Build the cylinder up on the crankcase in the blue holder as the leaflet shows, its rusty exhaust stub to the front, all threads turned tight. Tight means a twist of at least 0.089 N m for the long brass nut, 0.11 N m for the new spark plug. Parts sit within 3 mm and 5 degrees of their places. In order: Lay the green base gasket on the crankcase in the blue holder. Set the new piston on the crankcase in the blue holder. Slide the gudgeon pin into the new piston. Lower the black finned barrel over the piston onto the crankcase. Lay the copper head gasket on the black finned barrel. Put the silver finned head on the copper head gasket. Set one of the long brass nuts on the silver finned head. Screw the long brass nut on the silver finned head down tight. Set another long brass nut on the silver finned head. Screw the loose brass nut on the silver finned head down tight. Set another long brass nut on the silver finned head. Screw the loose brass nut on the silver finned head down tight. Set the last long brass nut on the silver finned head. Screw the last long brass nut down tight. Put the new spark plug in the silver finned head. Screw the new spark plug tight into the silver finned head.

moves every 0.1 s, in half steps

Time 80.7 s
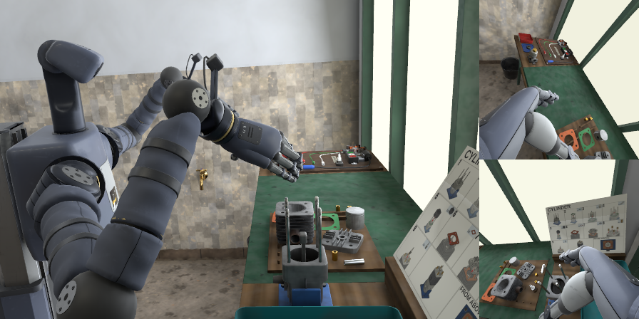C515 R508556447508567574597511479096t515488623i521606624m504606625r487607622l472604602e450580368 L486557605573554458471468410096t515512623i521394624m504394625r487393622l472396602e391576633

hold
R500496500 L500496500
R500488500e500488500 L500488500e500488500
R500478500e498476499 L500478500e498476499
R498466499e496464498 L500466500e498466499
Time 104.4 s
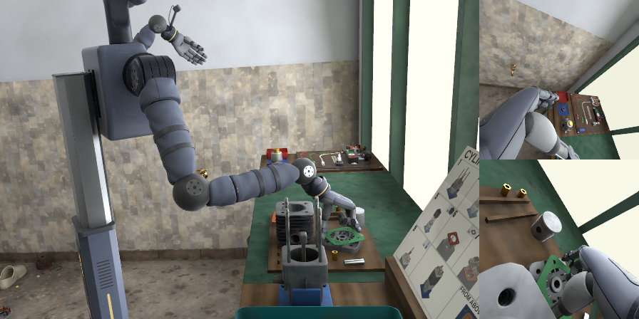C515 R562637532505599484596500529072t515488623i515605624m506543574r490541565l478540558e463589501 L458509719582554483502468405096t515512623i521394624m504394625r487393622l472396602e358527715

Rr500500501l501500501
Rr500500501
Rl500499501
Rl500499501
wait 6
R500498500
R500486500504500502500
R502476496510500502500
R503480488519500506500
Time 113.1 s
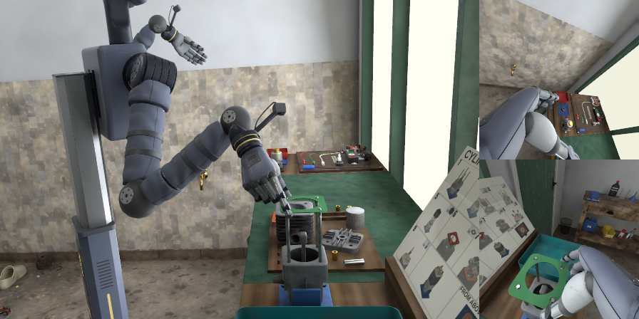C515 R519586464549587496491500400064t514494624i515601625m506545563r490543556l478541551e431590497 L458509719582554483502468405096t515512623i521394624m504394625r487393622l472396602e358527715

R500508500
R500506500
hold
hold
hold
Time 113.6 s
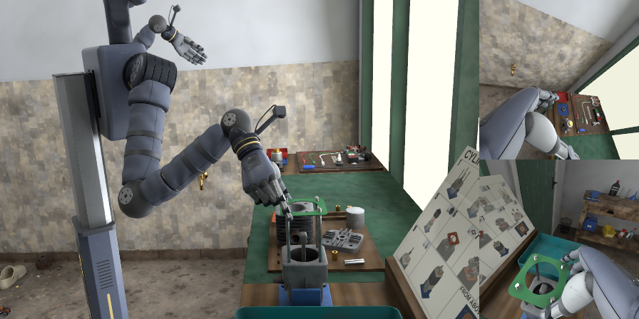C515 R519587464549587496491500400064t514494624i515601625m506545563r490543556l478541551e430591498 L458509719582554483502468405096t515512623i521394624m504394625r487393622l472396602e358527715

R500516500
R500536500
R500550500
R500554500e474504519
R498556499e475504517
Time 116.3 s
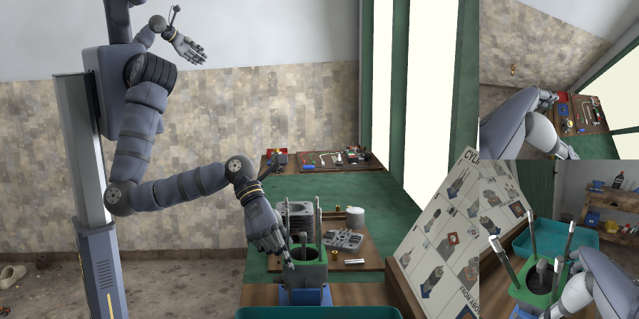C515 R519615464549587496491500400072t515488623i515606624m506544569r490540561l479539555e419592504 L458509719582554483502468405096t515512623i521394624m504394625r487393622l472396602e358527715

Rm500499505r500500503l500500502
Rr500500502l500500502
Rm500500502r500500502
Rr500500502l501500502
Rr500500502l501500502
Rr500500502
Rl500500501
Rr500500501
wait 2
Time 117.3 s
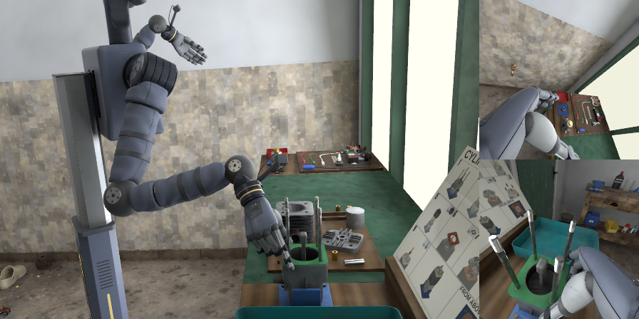C515 R519615464549587496491500400072t515488623i515606624m506544574r490540566l479539559e419592504 L458509719582554483502468405096t515512623i521394624m504394625r487393622l472396602e358527715

hold
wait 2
R494494499e493492490
R482482501e478480475
R468466503e467474472
R454454503e458470476
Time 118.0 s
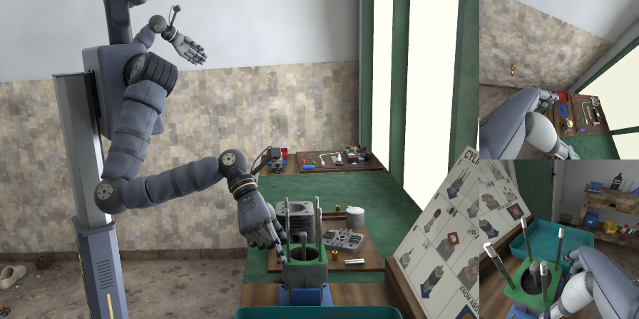C515 R514610465550587496491500400072t515488623i515606624m506544574r490540566l479539559e415588500 L458509719582554483502468405096t515512623i521394624m504394625r487393622l472396602e358527715

R450448504e452460470
R454450505e456460471
R463460505e466472487
R475474502e477486496
R485484500
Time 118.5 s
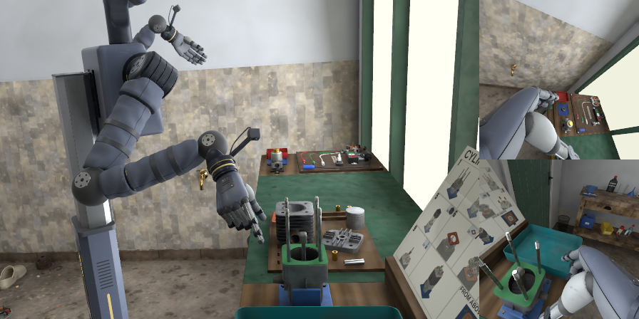C515 R504599466550587496491500400072t515488623i515606624m506544574r490540566l479539559e405580495 L458509719582554483502468405096t515512623i521394624m504394625r487393622l472396602e358527715

hold
hold
hold
hold
R506482505497500503500t500509501i500496501
R517460512496500505500t500515502i500488502
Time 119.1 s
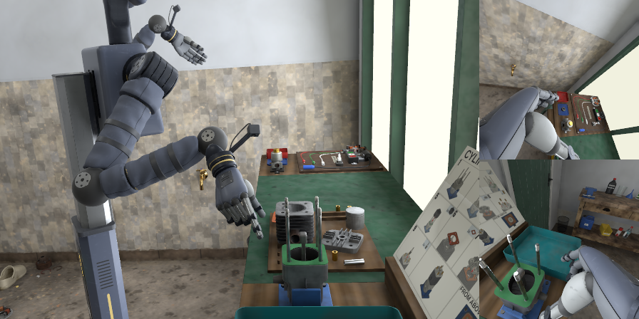C515 R504596467548587495491499400065t515493624i515603625m506544574r490540566l479539559e405580495 L457509719582554483502468405096t515512623i521394624m504394625r487393622l472396602e358527715

R534442527491494511500t500513501i500488501
R550434540484486517500t500505500i500494500e593486435
R560444552480480520500t500502500i500496500e603476433
R565460560479476517500t500504500i500495501e604474444
R567474566481472513500t500501500i500497500e598476459
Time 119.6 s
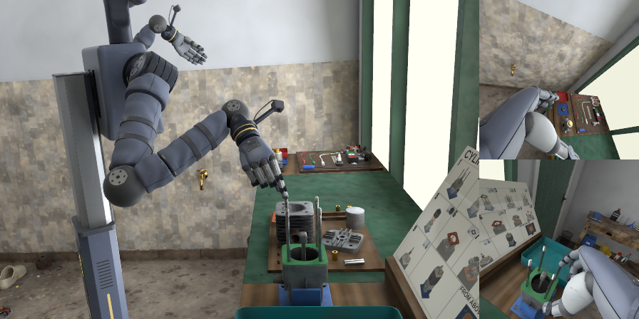C515 R519582479537592487509482402048t515504625i515590626m506544574r490540566l479539559e429576480 L458509719582554483502468405096t515512623i521394624m504394625r487393622l472396602e358527715

R565486569482470510500t500504500i500497500e590476471
R566498572484468506500t500499500i500501500e582478480
R568508573485468504500e575480486
R568516573487466500500i500501500e566482495
R567522575489464499500e559486501
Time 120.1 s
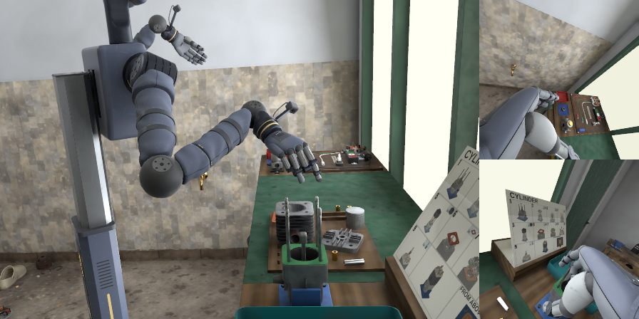C515 R537584499538591484538469413048t515504625i515590626m506544574r490540566l479539559e451570475 L458509719582554483502468405096t515512623i521394624m504394625r487393622l472396602e358527715

R565526574494464499500e555490505
R564530573496464500500e550494510
R563534575495462502500e547498513
R561538574497462503500e543500517
R560540571498464504500e539504520
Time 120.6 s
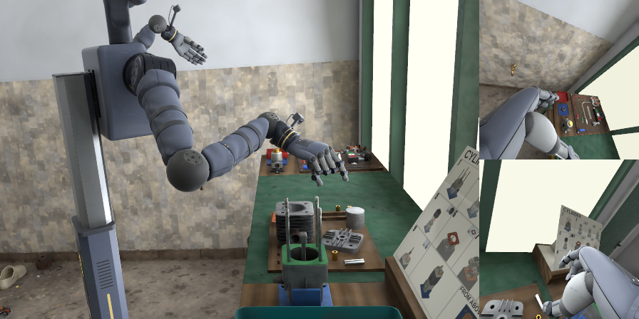C515 R554592519540591491565465433048t515504625i515590626m506544574r490540566l479539559e466569478 L458509719582554483502468405096t515512623i521394624m504394625r487393622l472396602e358527715

R558542570498464505500e539508525
R555544571497464507500e538510528
R554544571496464509500
R551546567495464511500
R547548565494466513500
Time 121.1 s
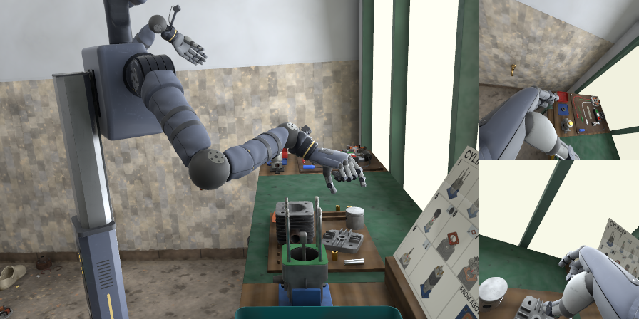C515 R569605537533594497586469460048t515504625i515590626m506544574r490540566l479539559e477571486 L458509719582554483502468405096t515512623i521394624m504394625r487393622l472396602e358527715

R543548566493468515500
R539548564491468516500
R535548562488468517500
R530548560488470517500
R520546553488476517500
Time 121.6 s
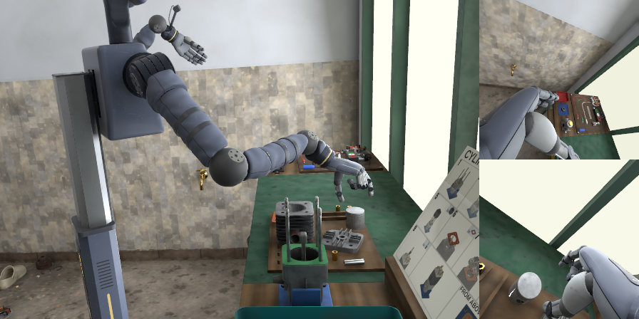C515 R578618553519598494597480488048t515504625i515590626m506544574r490540566l479539559e487574499 L458509719582554483502468405096t515512623i521394624m504394625r487393622l472396602e358527715

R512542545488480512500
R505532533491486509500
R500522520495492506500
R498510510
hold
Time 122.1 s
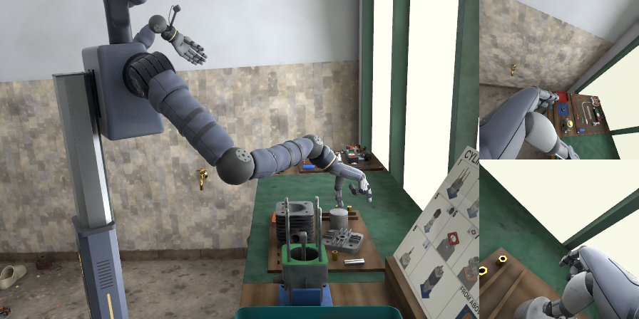C515 R579624559513598489599486498048t515504625i515590626m506544574r490540566l479539559e491576506 L458509719582554483502468405096t515512623i521394624m504394625r487393622l472396602e358527715

R500500500
hold
R496500498
R481494498
R462490496500502500500e487496475
R445494495
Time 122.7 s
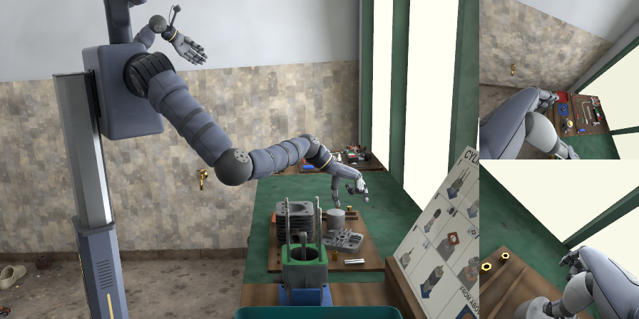C515 R576623559513599489599486498048t515504625i515590626m506544574r490540566l479539559e490576504 L458509719582554483502468405096t515512623i521394624m504394625r487393622l472396602e358527715

R439502494500502500500
R450506495
R467508496
R484506497
R496502500
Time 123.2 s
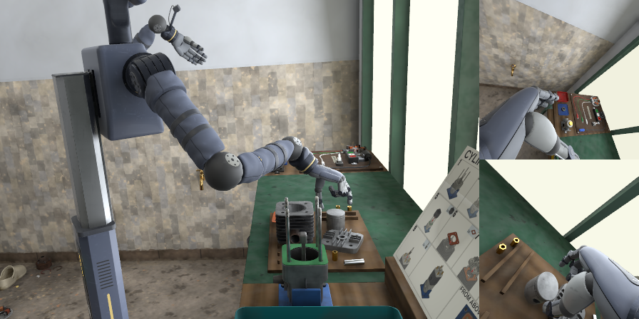C515 R564624557514598489599486497048t515504625i515590626m506544574r490540566l479539559e484576498 L458509719582554483502468405096t515512623i521394624m504394625r487393622l472396602e358527715

hold
hold
R500514500
R500526500
R500532500
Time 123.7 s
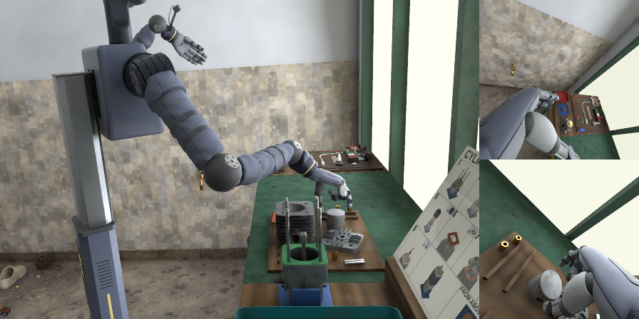C515 R564628557513599489599486497048t515504625i515590626m506544574r490540566l479539559e484577499 L458509719582554483502468405096t515512623i521394624m504394625r487393622l472396602e358527715

R500530500500502500500
R500522500
R498516499500500500500
hold
hold
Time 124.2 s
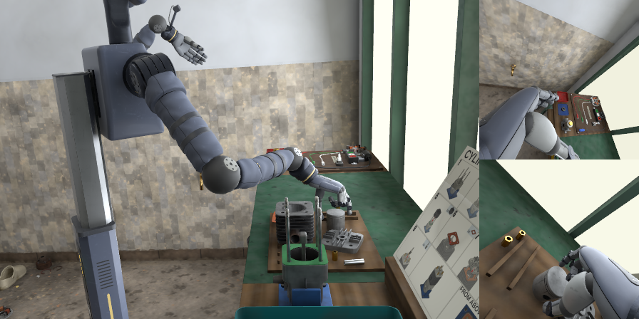C515 R563633557513599489599486496048t515504625i515590626m506544574r490540566l479539559e482579500 L458509719582554483502468405096t515512623i521394624m504394625r487393622l472396602e358527715

R500500500
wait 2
Re485518513
R501500503e465540528
Re456548539
Re453548545
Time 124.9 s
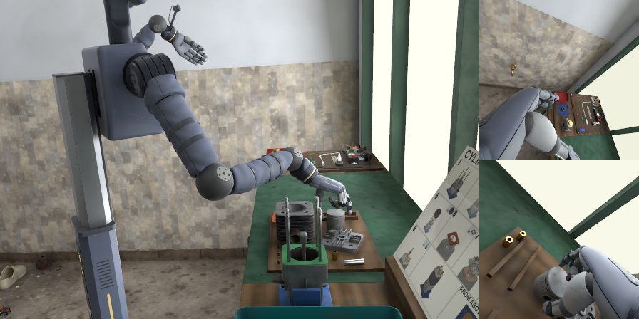C515 R564633558513599489599487496048t515504625i515590626m506544574r490540566l479539559e476586505 L458509719582554483502468405096t515512623i521394624m504394625r487393622l472396602e358527715

Re453546551
Re454542558
Re456538563
R501500498e458534569
Re461528572
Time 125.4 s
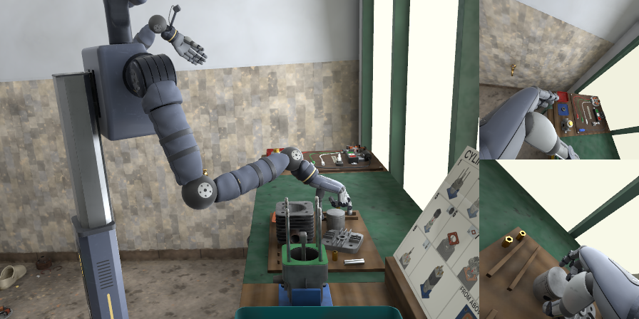C515 R564633558513599489599487496048t515504625i515590626m506544574r490540566l479539559e465597521 L458509719582554483502468405096t515512623i521394624m504394625r487393622l472396602e358527715

Re463522576
Re470516574
hold
Re494502517
R501498498
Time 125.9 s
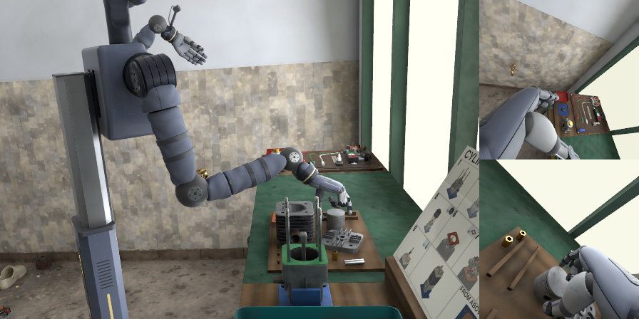C515 R564633558513599489599486496048t515504625i515590626m506544574r490540566l479539559e459600535 L458509719582554483502468405096t515512623i521394624m504394625r487393622l472396602e358527715

hold
hold
Rt500504500i500496500
hold
Ri500496500
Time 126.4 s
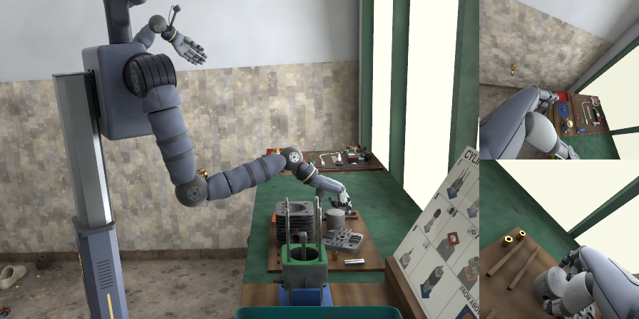C515 R564633558513598489599486496043t515507625i515586626m506544574r490540566l479539559e458600536 L458509719582554483502468405096t515512623i521394624m504394625r487393622l472396602e358527715

Rt500503500i500496500
Rt500503500i500496500
Rt500503500i500496500
Rt500503500i500496500
Rt500503500i500496500
Rt500503500i500495500
Rt500503500i500500499
Rt500502500i500497500
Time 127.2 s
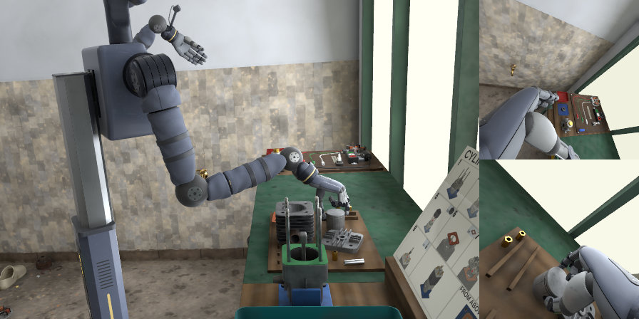C515 R564633557513599489599486496035t515512625i515580625m506544574r490540566l479539559e458600536 L458509719582554483502468405096t515512623i521394624m504394625r487393622l472396602e358527715

Rt501513498i501486498m500500498r500500498l500501499
Rt502524496i503475495m500500497r500500497l501500497
Rt502529494i503471493m500500497r500500497l501501497
R500494500m500500497r500500497
R500480500t502530493i503470492m500500497r500500497l501500498e508498482
R500464500m500500497r500500497l500500498e518494466
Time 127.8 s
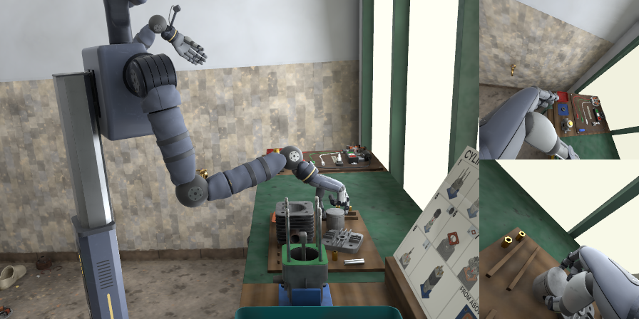C515 R564631558513599489599486496032t515514624i514577625m506544569r490540562l479540556e459600534 L458509719582554483502468405096t515512623i521394624m504394625r487393622l472396602e358527715

R498454499m500500497r500500497l500500498e520492465
R497450497e516494479
R496442489502500496500m500500497r500501497l500501498e507496485
R492436479504500491500
R481426459507498485500
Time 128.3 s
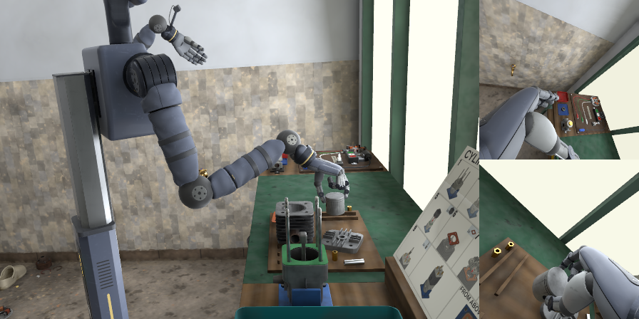C515 R563618556515598490599484496032t515514624i514578625m506544565r490540558l479540553e462599528 L458509719582554483502468405096t515512623i521394624m504394625r487393622l472396602e358527715

R474420442508498482500m500501498r499501499l500501499
R471422434509500480500
R469426429506500481500
R469432424503500484500t501530493r500502499
R469436422500500485500
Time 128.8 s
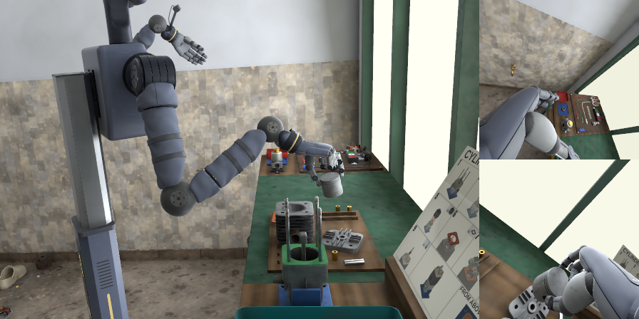C515 R555596537533594496594466495033t515514624i514577625m506545563r490542556l478542552e451597513 L458509719582554483502468405096t515512623i521394624m504394625r487393622l472396602e358527715

R468440422497500488500
R467444419493502490500
R466446416492502494500
R466448414490500498500
R466452414491500500500
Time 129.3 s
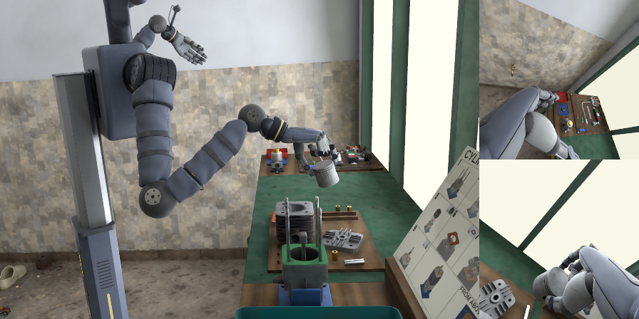C515 R547581515541591491591459497033t515514624i514577625m506545563r490543556l478542551e442591498 L458509719582554483502468405096t515512623i521394624m504394625r487393622l472396602e358527715

R466454414490502502500
R465458412490502507500
R466462410491502511500
R465466407493504515500
R466470405497504516500
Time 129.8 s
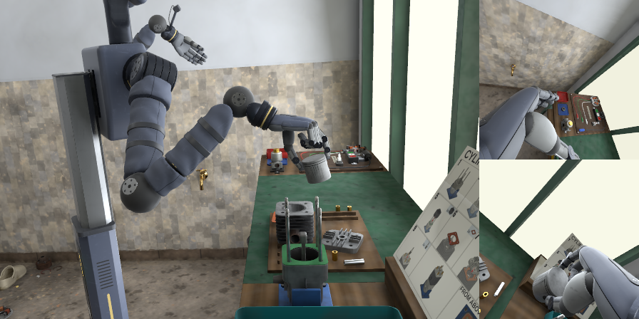C515 R537570490534593483594466499033t515514624i514577625m506545563r490543556l478542551e436581484 L458509719582554483502468405096t515512623i521394624m504394625r487393622l472396602e358527715

R467478404500504520500
R468488406503504521500
R470502416506504520500
R476512432508504517500
R485518456506504511500
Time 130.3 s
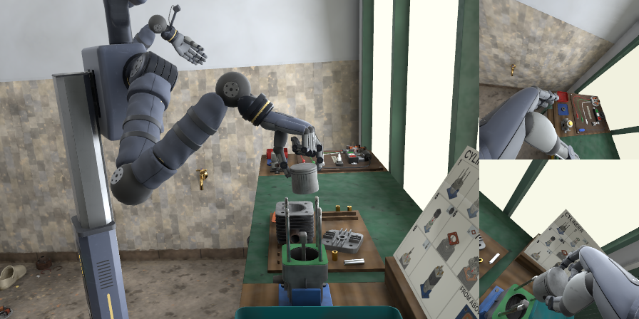C515 R528569467516598487598483495033t515514624i514577625m506545563r490543556l478542551e434574477 L458509719582554483502468405096t515512623i521394624m504394625r487393622l472396602e358527715

R491518476504502506500
hold
hold
hold
hold
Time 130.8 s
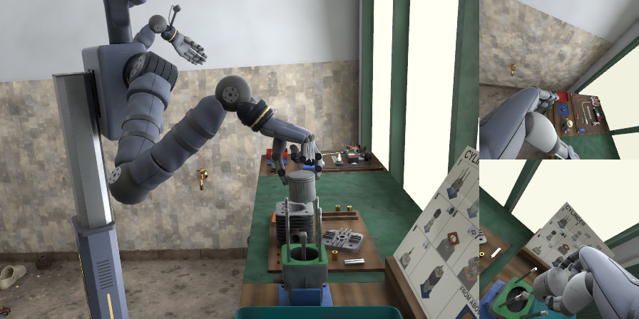C515 R527571464514598489599486494033t515514624i514577625m506545563r490543556l478542551e433574477 L458509719582554483502468405096t515512623i521394624m504394625r487393622l472396602e358527715

hold
hold
R499500502
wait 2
R498518499501500503500
R498538499
